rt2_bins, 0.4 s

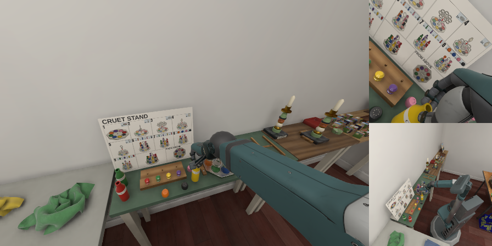R 354 327 129, 0 0 -100, 69 72 0, 10, tips 16 35 124, 25 60 125, 6 60 126. Base. Camera 19 214 570, 74 38 -55, 46 -89 0

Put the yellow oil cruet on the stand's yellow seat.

0 156 95 173 129 128 103 255 128 128 128 128 128 128 128 128 128 128 128 128
